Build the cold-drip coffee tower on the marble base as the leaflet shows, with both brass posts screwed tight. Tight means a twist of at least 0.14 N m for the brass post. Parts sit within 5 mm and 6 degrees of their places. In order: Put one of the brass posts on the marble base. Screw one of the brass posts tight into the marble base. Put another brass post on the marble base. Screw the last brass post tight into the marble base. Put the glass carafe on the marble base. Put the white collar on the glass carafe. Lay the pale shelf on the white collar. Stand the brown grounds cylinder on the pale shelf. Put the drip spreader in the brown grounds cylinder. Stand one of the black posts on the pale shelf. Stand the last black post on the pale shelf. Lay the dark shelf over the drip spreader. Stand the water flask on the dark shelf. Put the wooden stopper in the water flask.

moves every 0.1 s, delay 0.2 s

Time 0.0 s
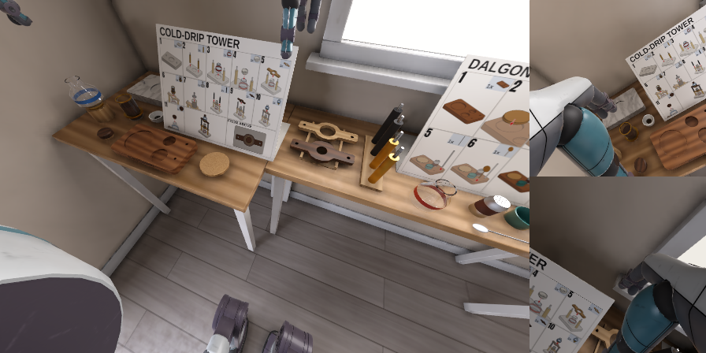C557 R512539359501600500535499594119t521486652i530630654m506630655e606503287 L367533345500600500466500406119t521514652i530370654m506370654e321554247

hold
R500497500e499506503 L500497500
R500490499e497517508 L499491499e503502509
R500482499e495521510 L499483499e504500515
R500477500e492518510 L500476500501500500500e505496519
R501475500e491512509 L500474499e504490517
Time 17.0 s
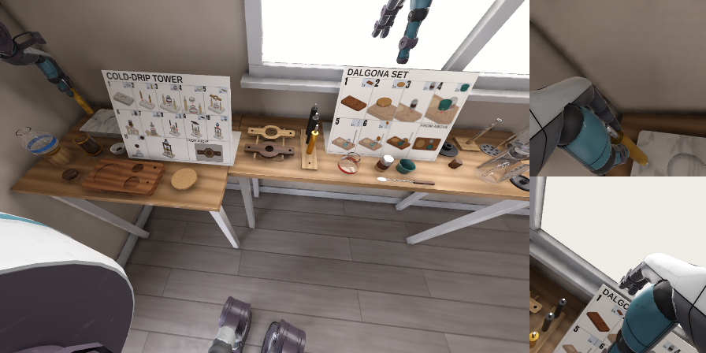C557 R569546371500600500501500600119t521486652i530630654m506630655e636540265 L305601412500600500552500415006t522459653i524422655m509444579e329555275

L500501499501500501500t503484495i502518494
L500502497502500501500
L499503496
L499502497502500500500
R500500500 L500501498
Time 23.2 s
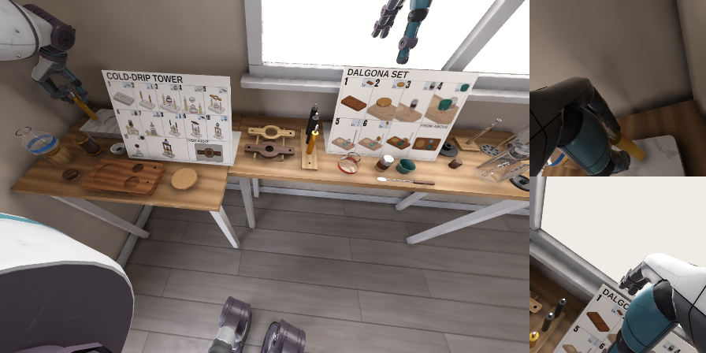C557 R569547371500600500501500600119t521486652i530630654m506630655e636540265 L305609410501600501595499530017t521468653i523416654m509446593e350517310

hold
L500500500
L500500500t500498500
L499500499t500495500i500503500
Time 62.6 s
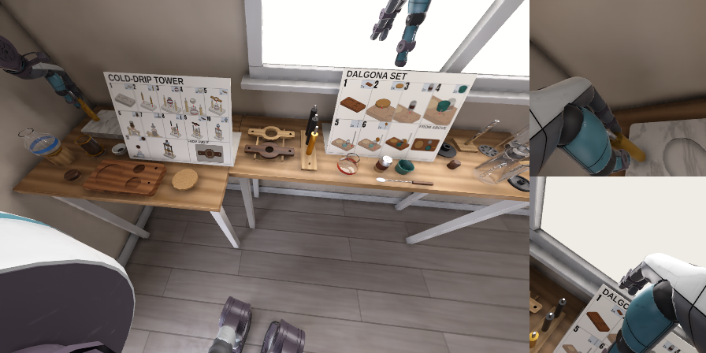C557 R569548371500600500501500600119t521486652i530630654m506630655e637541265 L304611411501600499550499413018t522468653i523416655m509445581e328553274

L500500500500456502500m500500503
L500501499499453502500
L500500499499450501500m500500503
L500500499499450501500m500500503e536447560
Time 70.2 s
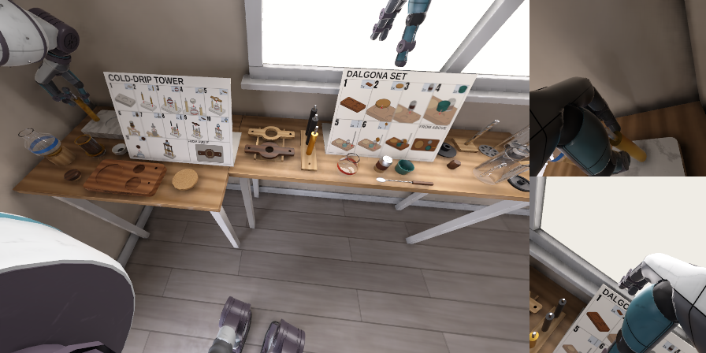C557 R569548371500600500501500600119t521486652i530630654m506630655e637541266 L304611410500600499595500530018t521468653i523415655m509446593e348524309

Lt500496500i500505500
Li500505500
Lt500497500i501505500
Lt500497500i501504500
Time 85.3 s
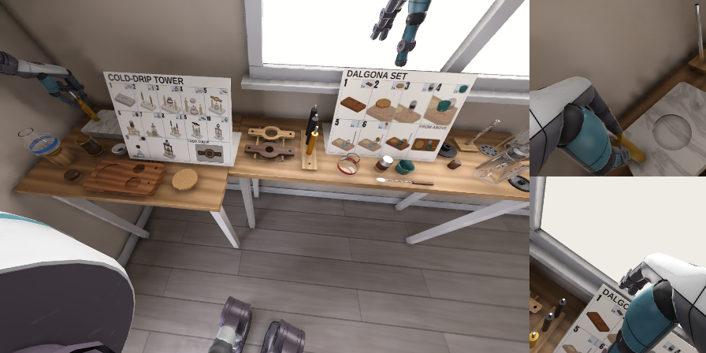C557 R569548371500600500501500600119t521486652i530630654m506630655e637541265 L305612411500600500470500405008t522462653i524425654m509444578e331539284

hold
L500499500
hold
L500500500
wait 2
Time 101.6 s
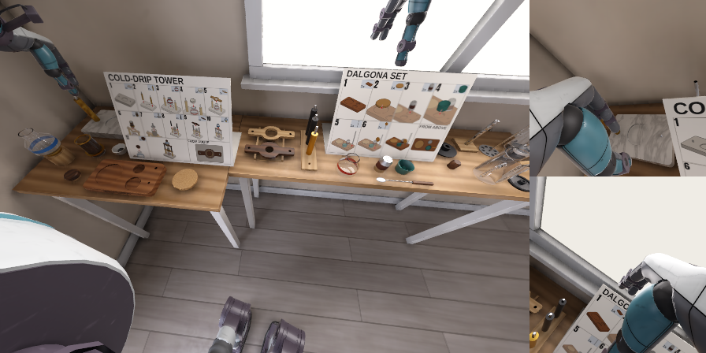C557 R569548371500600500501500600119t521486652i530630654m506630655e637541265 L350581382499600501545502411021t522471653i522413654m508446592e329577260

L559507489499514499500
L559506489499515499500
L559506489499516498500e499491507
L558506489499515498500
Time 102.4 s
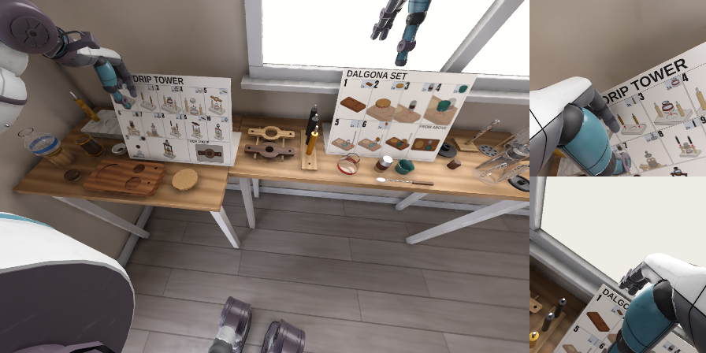C557 R569548371500600500501500600119t521486652i530630654m506630655e637541265 L396585373499600500506500400021t522471653i522413654m508446592e329571266

L558506489499516499500
L558506489499516499500
L558506489499515498500
L559506488499515498500
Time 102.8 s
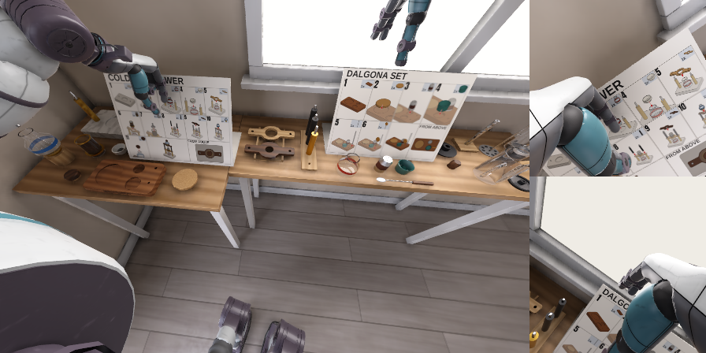C557 R569548371500600500501500600119t521486652i530630654m506630655e637541265 L420587369499600500485500401021t522471653i522413654m508446592e329557275

L557506489500515498500
L557506489500514499500e518425534
L557506489500514499500e527427537
L559506488499515498500e536431539
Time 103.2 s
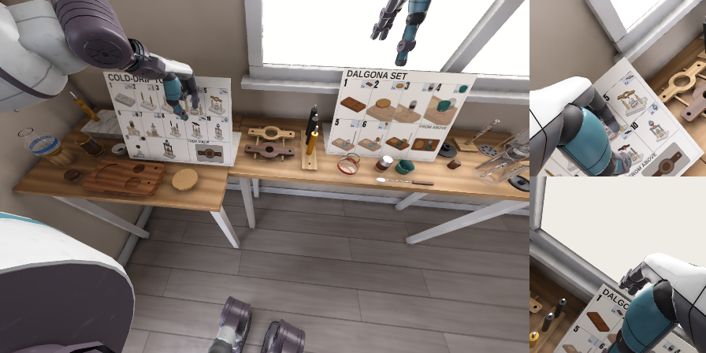C557 R569548371500600500501500600119t521486652i530630654m506630655e637541265 L443589365499600501465500406021t522471653i522413654m508446592e333528288

L558506489499515498500e539442538
L559506489499515498500
L559507489499515498500
L559507490499514498500
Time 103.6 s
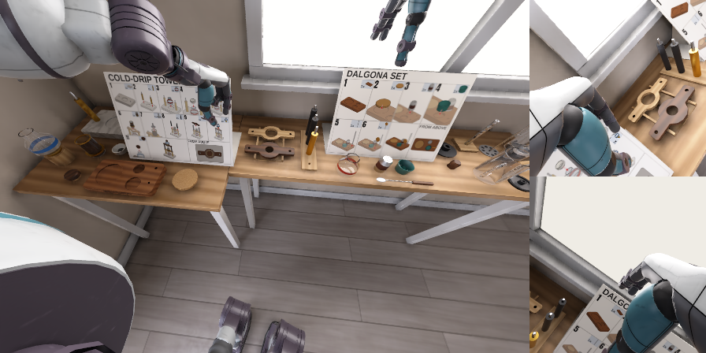C557 R569548371500600500501500600119t521486652i530630654m506630655e637541265 L466590361499600501447500416021t522471653i522413654m508446592e350503304

L559507492499514499500
L559506495500514499500
L560506499500515499500
L559506502499516498500e555488530
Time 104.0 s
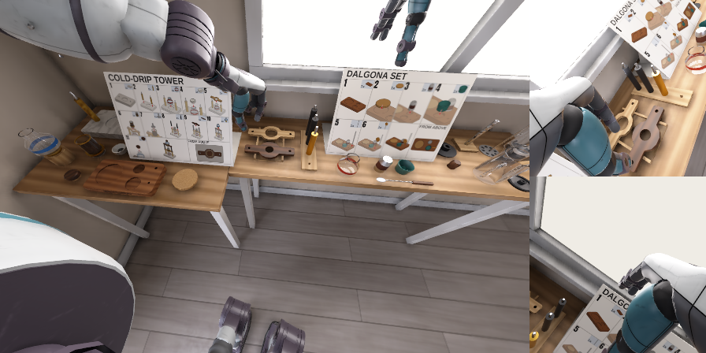C557 R569548371500600500501500600119t521486652i530630654m506630655e637541265 L490593358499600500431499428021t522471653i522413654m508446592e372489320

L559506506499517498500e553496529
L557506510499516499500e544514530
L555505513500515499500e535531531
L550505515499514498500e527541529
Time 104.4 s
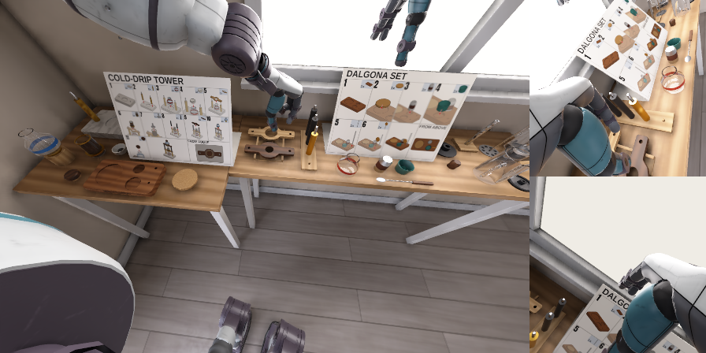C557 R569548371500600500501500600119t521486652i530630654m506630655e636541266 L514594359499600500416500445021t522471653i522413654m508446592e394487332

L543504514499512498500e522541525
L535504511500510498500e523531519
L527504508500507499500e520520513
L520502505500505499500e514516509
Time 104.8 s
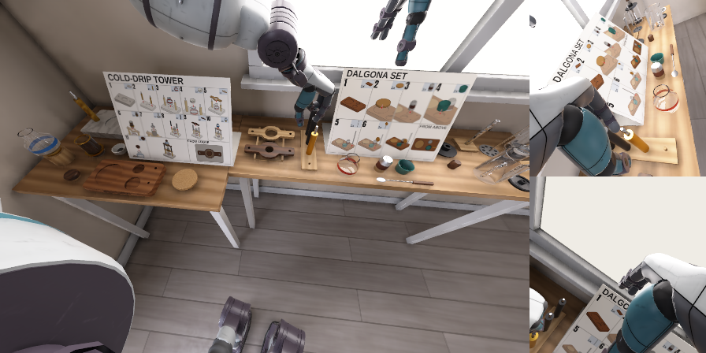C557 R569548371500600500501500600119t521486652i530630654m506630655e637541265 L533596365499600500408499461021t522471653i522413654m508446592e404501342

L510501503
hold
hold
hold
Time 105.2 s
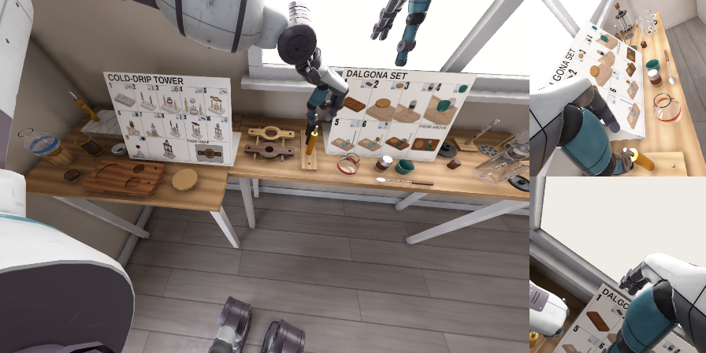C557 R569548371500600500501500600119t521486652i530630654m506630655e636541265 L539596367500600500406500467021t522471653i522413654m508446592e408505344

L500508503
L500517505
L500527505
L500531503
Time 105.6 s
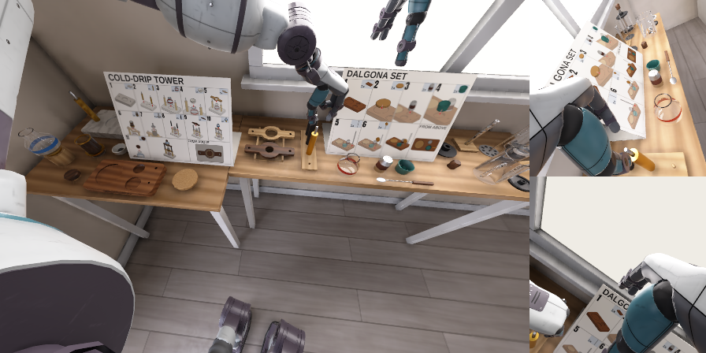C557 R569548371500600500501500600119t521486652i530630654m506630655e637541266 L539599368500600500406500467021t521471653i522413654m508446592e409506345

L499531501
L500526500
L500519500500499499500e500512503
L500513500e498510502
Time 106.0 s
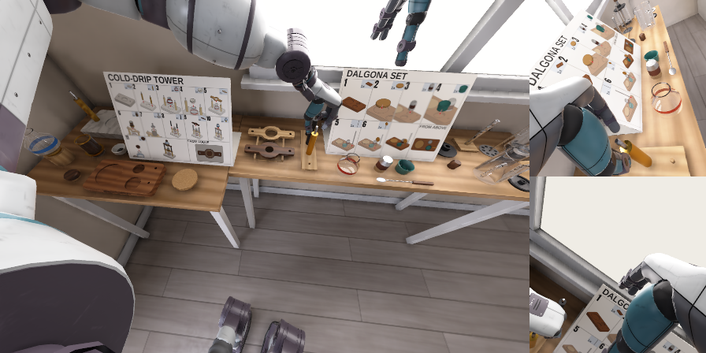C557 R569548371500600500501500600119t521486652i530630654m506630655e637541265 L539611369500600500406500467021t522471653i522413654m508446592e411511347

hold
L500502500
hold
hold
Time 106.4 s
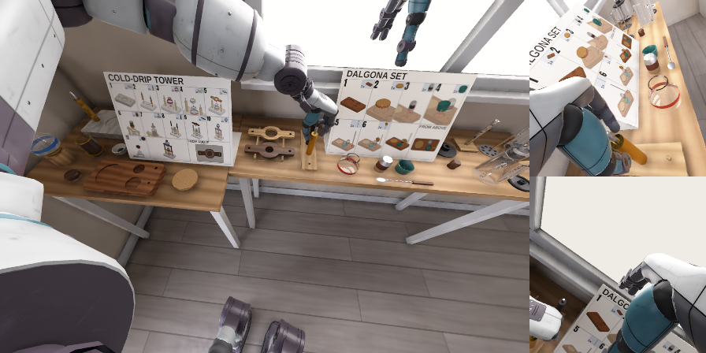C557 R569548371500600500501500600119t521486652i530630654m506630655e637541265 L539615369501600500406501466021t522471653i522413654m508446592e411514347

Lt500497500i500502500
Lt500496500i500503500
Lt500496500
Lt500496500i501504500
Lt500497500
Lt499497500i500503500
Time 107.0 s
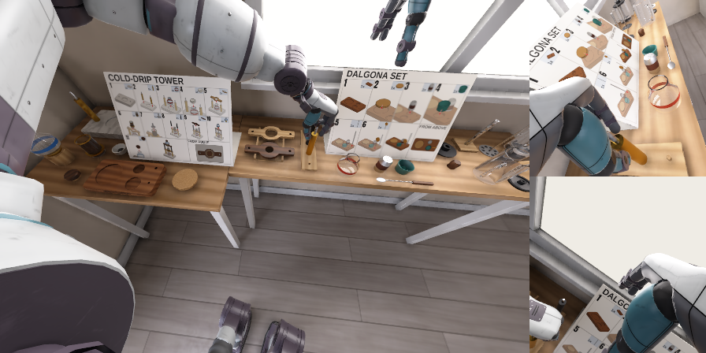C557 R569548371500600500501500600119t521486652i530630654m506630655e637541265 L539615369501600500406501466016t522467653i523416654m508446592e411514347

Lt500497500i500503500
Lt500497500i500503500
Lt500496500i500504500
Lt500496500
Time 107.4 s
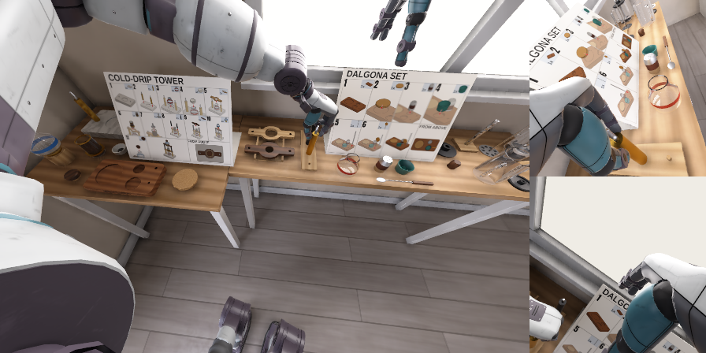C557 R569548371500600500501500600119t521486652i530630654m506630655e637541265 L539615369501600500406501466011t521464653i523419655m508446592e411514347

Lt500501500i500504500
Lt501496499i501505499m500500499
Lt501489497i502510497m501500496
Lt501482495i502514495
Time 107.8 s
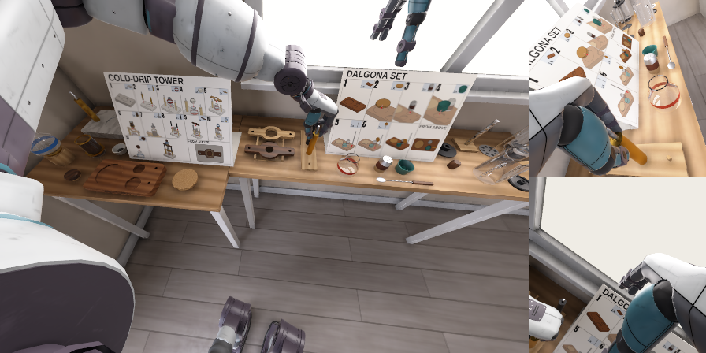C557 R569548371500600500501500600119t521486652i530630654m506630655e637541265 L539615369501600500406501466008t522463653i524423655m508446592e411514347

L500496500m500500496
L500487500t502483495i502515495m500500496
L498476500t502483495m500500496
L496466499t503482495i503516495m500500496
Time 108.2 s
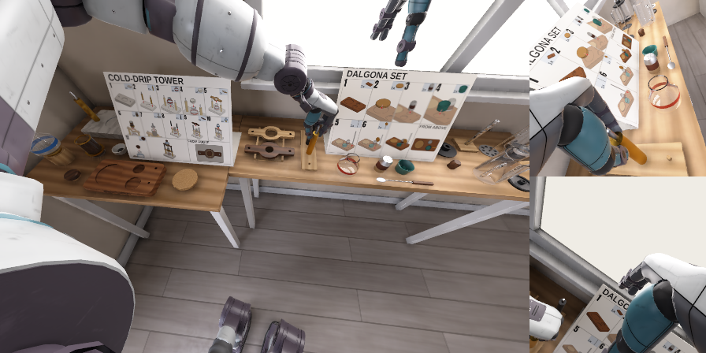C557 R569548371500600500501500600119t521486652i530630654m506630655e637541265 L539612369501600500406501466006t521460653i524423654m509446587e411513347

L488460498500497500500m500500496e481482490
L477457497500492500500m500500496
L463463497500489500500m500500496
L453473496500488501500
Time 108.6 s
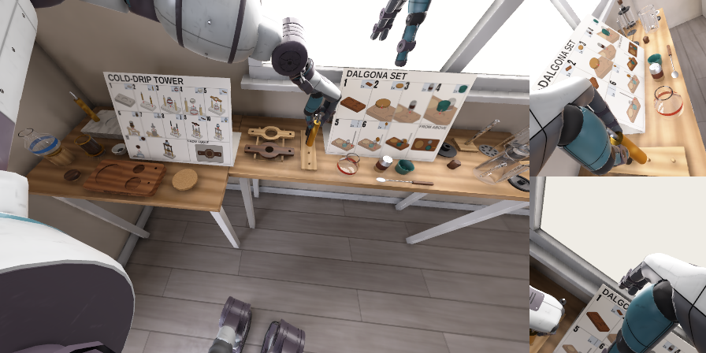C557 R569548371500600500501500600119t521486652i530630654m506630655e636541265 L534598368501600500408501462005t522460653i524423654m509446582e403505343

L446484496500489501500m500499498e449497476
L444491495500490501500e448506475
L443497495499490501500
L444498495499490500500
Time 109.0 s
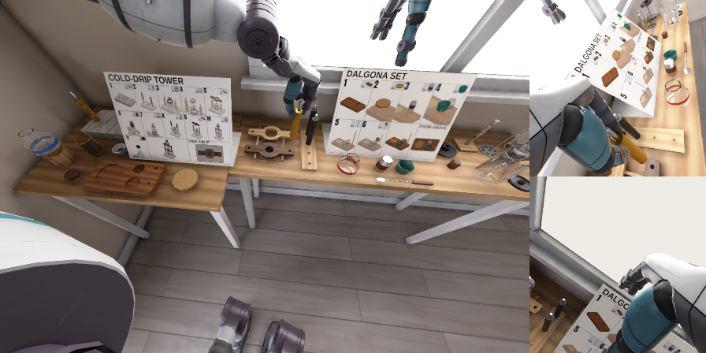C557 R569548371500600500501500600119t521486652i530630654m506630655e637541265 L511589366501600501416501446006t522460653i524423654m509445579e383503333

L444498495500490500500
L443498495500490501500
L443497495499490501500e453523463
L443497495499490501500e453528460
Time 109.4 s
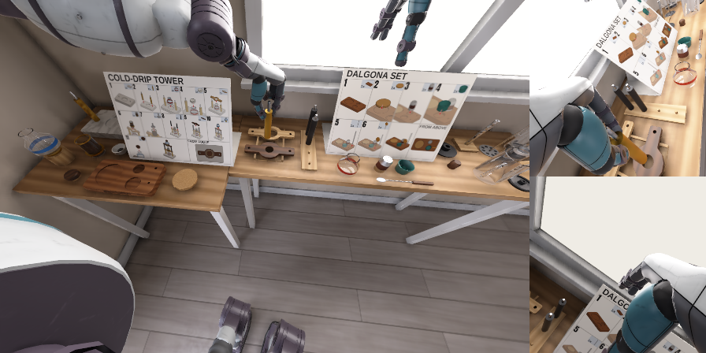C557 R569548371500600500501500600119t521486652i530630654m506630655e637541265 L491589364502600501423502436006t522460653i524423654m509445579e361509319

L443498495499490501500e454532457
L443498496500490501500
L443498496500490501500
L443497495500490501500
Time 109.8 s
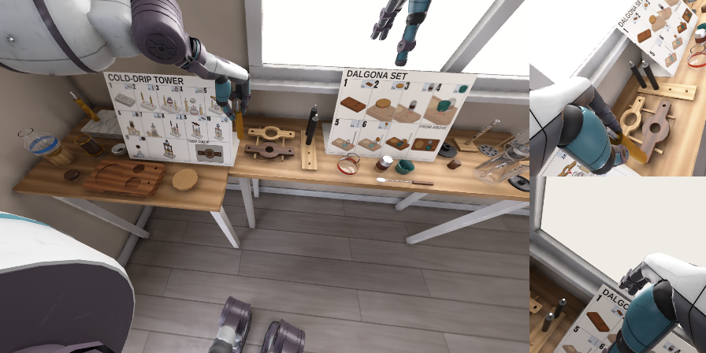C557 R569548371500600500501500600119t521486652i530630654m506630655e637541265 L465587362502600501435502424006t522460653i524423654m509445579e342522301

L443497495499490501500
L443498495499491501500
L443498496500491501500
L443498496500490502500e485545453
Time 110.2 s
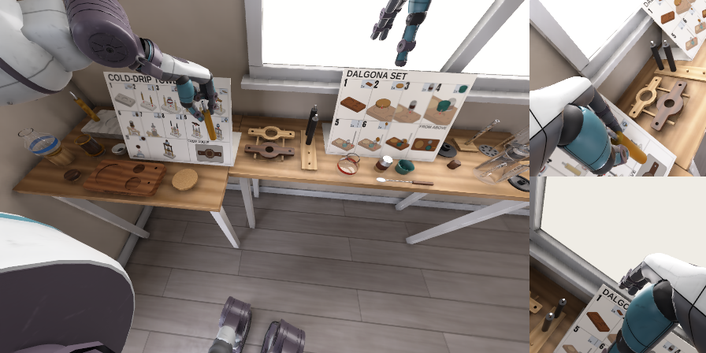C557 R569548371500600500501500600119t521486652i530630654m506630655e637541265 L445587360502600500444501417006t522460653i524423654m509445579e329540281

L442497495499490502500e490538456
L442497495499490501500
L443498495499490501500
L443497496500490501500
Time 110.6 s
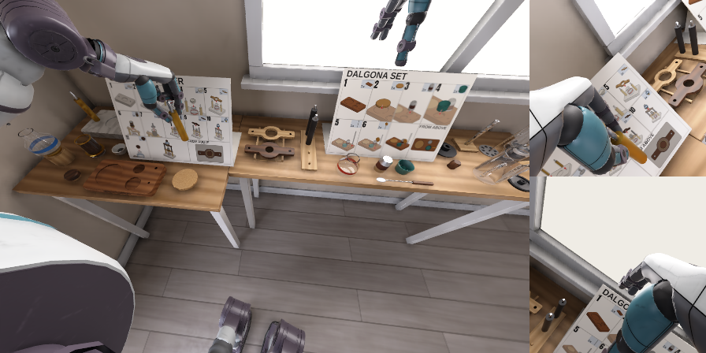C557 R569548371500600500501500600119t521486652i530630654m506630655e637541265 L421585357502600500456501410006t522460653i524423654m509445579e325558261

L443497496500490501500
L442497496500490501500e502523466
L443497496499490501500e502517470
L443497497499490501500e503516474
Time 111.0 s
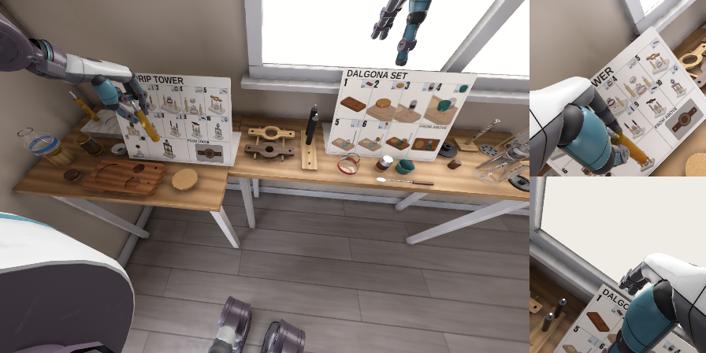C557 R569548371500600500501500600119t521486652i530630654m506630655e637541265 L395584355502600501471501404006t522460653i524423654m509445579e325571245

L443497501500489501500e503512479
L443497507500489501500
L446497516499488501500
L449497526499487501500t504482495m500499499
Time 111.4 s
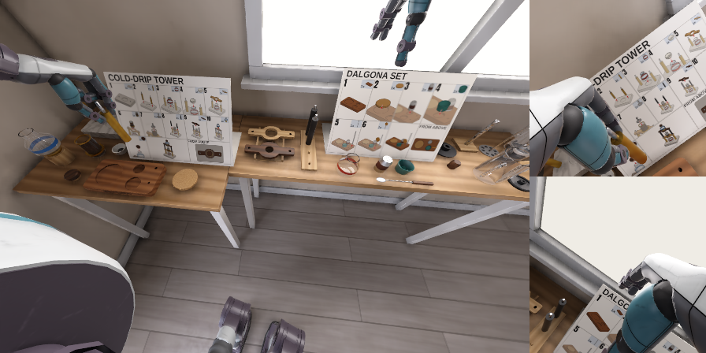C557 R569548371500600500501500600119t521486652i530630654m506630655e637541265 L375584355502600501484501401006t522460653i524423654m509445579e326577236

L457497536500487502500
L464497544500487502500
L473497550500488501500e495472534
L480497554501489501500e496468537
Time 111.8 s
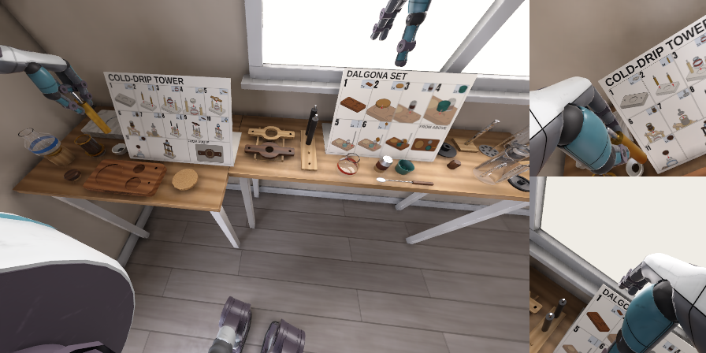C557 R569548371500600500501500600119t521486652i530630654m506630655e637541265 L356583371502600499504499400006t523460653i524423654m509444578e325573243

L485500556501489501500
L487502557501489502500
L489510554501489501500
L490520549502488501500
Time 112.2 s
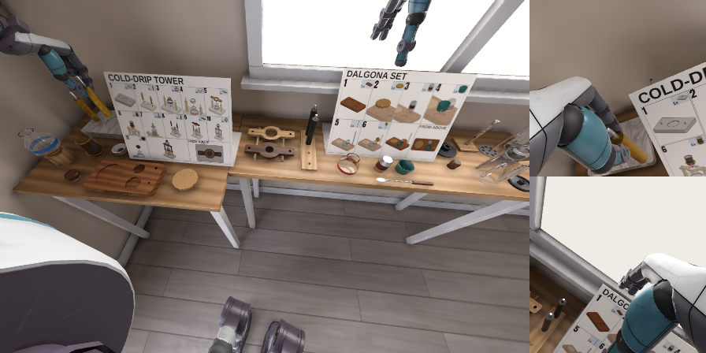C557 R569548371500600500501500600119t521486652i530630654m506630655e637541265 L350583390502600499517498401006t523460653i524423654m509444578e324560259

L492529538502488501500
L494534526501491501500
L497533515501495501500
L499528508
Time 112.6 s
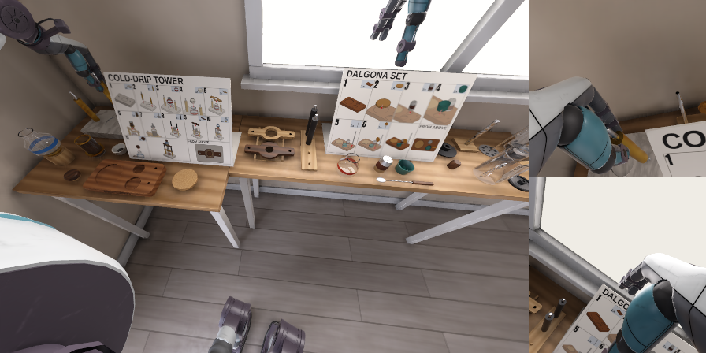C557 R569548371500600500501500600119t521486652i530630654m506630655e637541265 L346596406501600499533498405006t523460653i524423654m509444578e326550270

L500521503
L500514501
L500508500
L500503500501500500500
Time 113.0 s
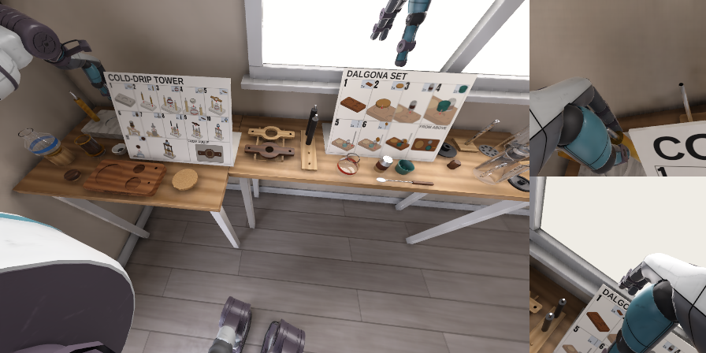C557 R569548371500600500501500600119t521486652i530630654m506630655e637541265 L346604408501600499533499406006t523460653i524423654m509444578e326550271

hold
hold
hold
hold
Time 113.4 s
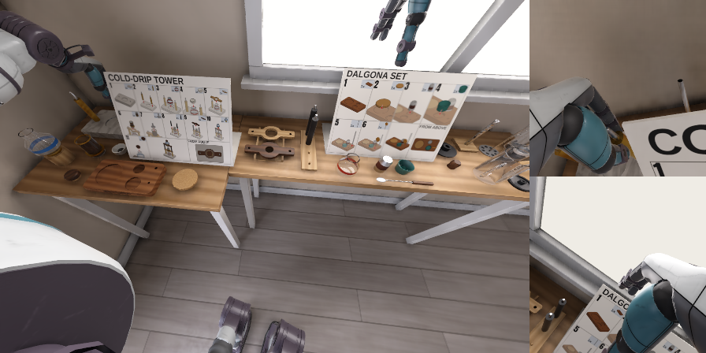C557 R569548371500600500501500600119t521486652i530630654m506630655e637541265 L346604408501600500533500406006t523460653i524423654m509444578e326550271

hold
L499499500
hold
L500499500
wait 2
L500499500500492501500t502483494
L500499500499483501500
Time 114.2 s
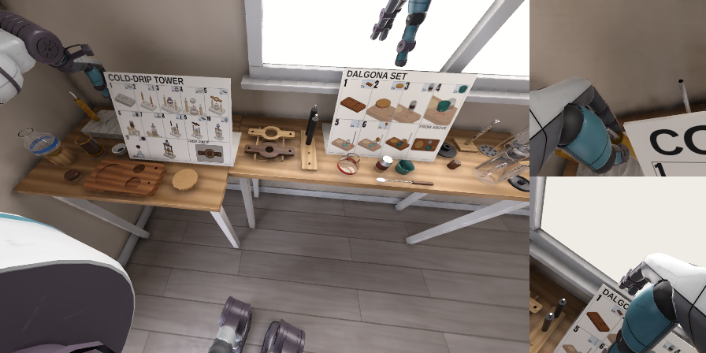C557 R569548371500600500501500600119t521486652i530630654m506630655e637541265 L346604408501600500533500406006t523460653i524423654m509444578e326550271

L501499500500479501500
L501500500500479500500
L500500499500478500500
L500499500500480500500
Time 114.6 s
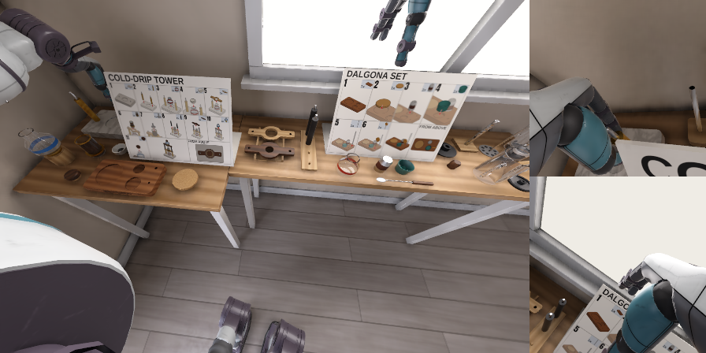C557 R569548371500600500501500600119t521486652i530630654m506630655e637541265 L346604407500600500553500415006t523460653i524423654m509444578e327547274

L501499500499487501500
L501500500499495501500
hold
hold
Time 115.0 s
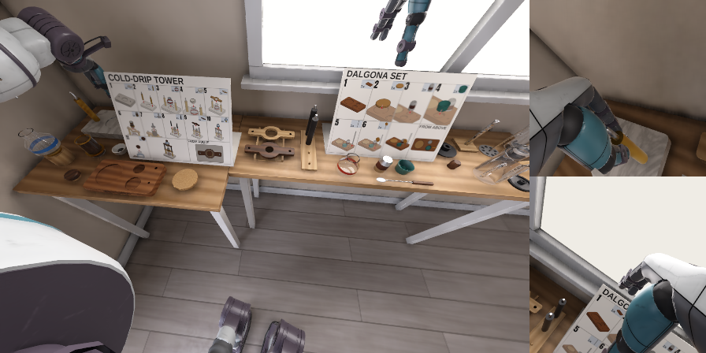C557 R569548371500600500501500600119t521486652i530630654m506630655e637541265 L346604407500600500571500430006t523460653i524423654m509444578e329543279

hold
L499501499
L499503497501500501500
L499505496
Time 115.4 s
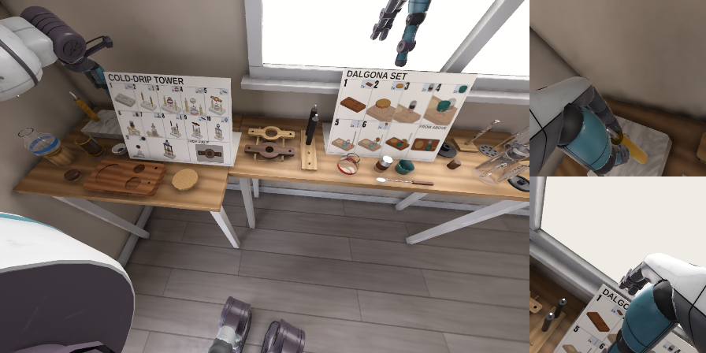C557 R569548371500600500501500600119t521486652i530630654m506630655e637541265 L346604407500600500571500430006t523460653i524423654m509444578e329543279

L499505496501500501500
L500504498501500501500
L500505499502500502500
L500505499
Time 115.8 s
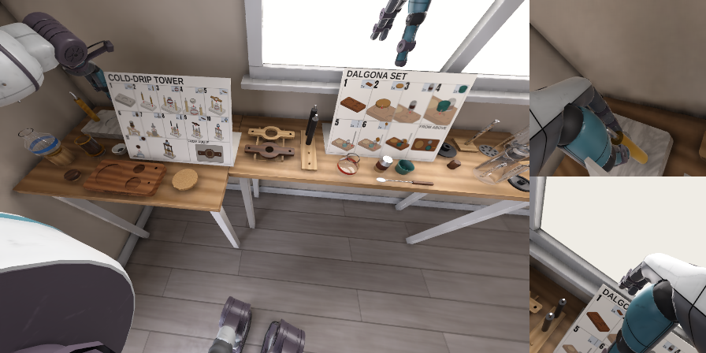C557 R569548371500600500501500600119t521486652i530630654m506630655e637541265 L345606406498600501571502430006t523460653i524423654m509444578e328545277

L500506499
L500505500
L500505500
L500505500
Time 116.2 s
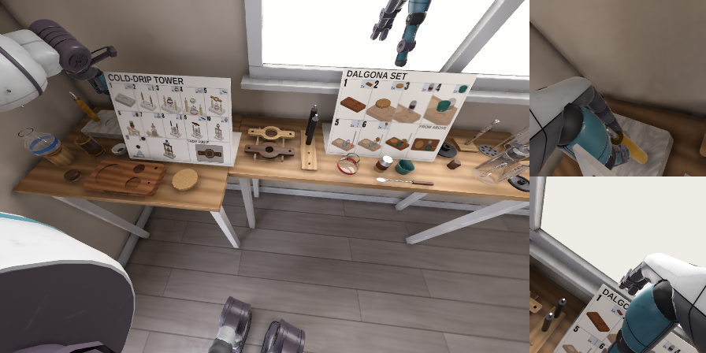C557 R569548371500600500501500600119t521486652i530630654m506630655e637541265 L345609406497600503571504430006t523460653i524423654m509444578e328545277

L500505500
hold
L500499500
Lt501483495
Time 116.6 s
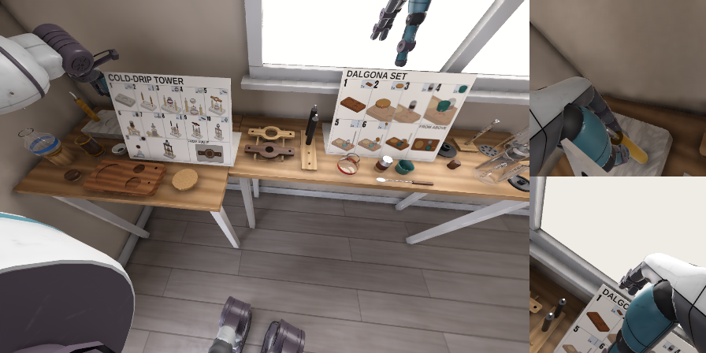C557 R569548371500600500501500600119t521486652i530630654m506630655e637541266 L345610406497600503571504430006t523460653i524423654m509444578e328545277

L500500500
hold
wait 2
L499500502498507498500t501481494i502518494
L499500503497515497500i502519494
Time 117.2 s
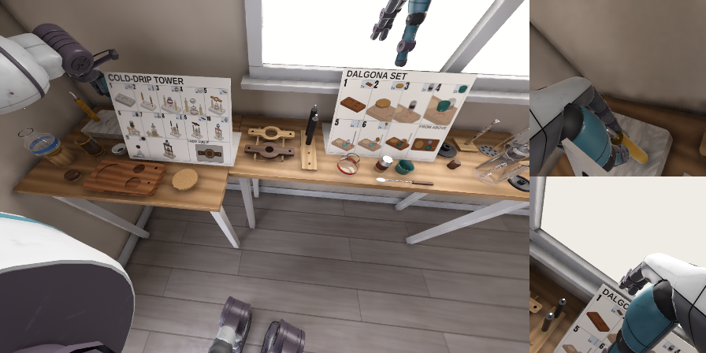C557 R569548371500600500501500600119t521486652i530630654m506630655e637541265 L345610406497600503571504430006t523460653i524423654m509444578e328545277

L499500503498527498500t502480494
L500500502499537499500i503518494
L500500501500541499500t503480494i503517495
L500500501500539499500t502481494i502516495
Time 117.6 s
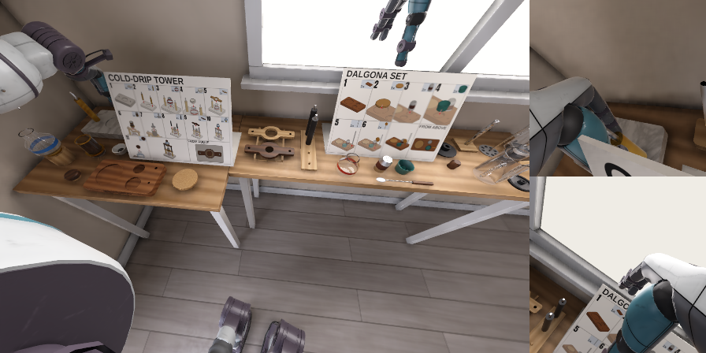C557 R569548371500600500501500600119t521486652i530630654m506630655e637541265 L345610407499600500550500413007t522461653i524424654m509444578e327550272

L501500501500538499500t502483495i502514496
L502500501500537499500e500498500
L501500501500536499500t502484495i502513496
L501500500500536499500t502485496
